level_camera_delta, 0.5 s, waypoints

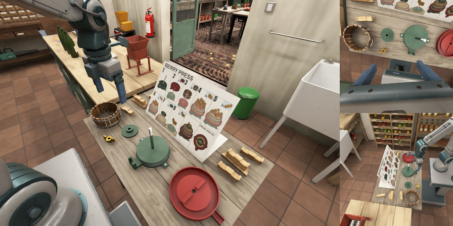R -195 290 417, 0 100 0, 84 0 -55, 102. Base. Camera 582, 0 67 74, 100 0 0

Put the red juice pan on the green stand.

R625593399500440500422
